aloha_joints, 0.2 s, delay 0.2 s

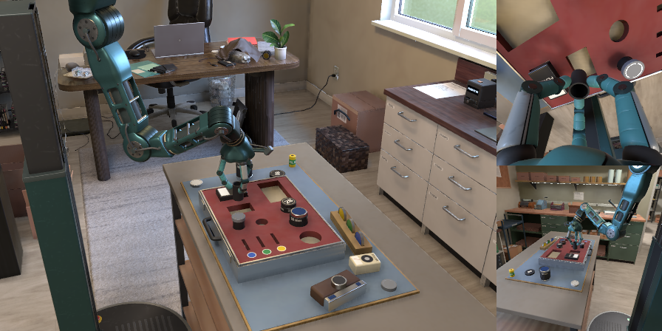R joints 36 9 110 38 -101 123, 409 -156 142, -1 1 -100, -82 -57 0, 29, tips 0 -23 152, 20 11 152, -20 11 152. Torso joints 773. Base. Camera 15 -1437 885, 28 85 -45, 95 -32 -1
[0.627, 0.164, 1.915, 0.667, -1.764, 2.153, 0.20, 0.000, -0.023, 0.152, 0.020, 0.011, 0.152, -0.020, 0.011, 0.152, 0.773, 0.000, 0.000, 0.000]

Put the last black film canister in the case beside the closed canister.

[0.747, 0.351, 1.605, 0.686, -1.733, 1.986, 0.10, 0.000, -0.019, 0.150, 0.013, 0.008, 0.149, -0.013, 0.008, 0.149, 0.773, 0.000, 0.000, 0.000]
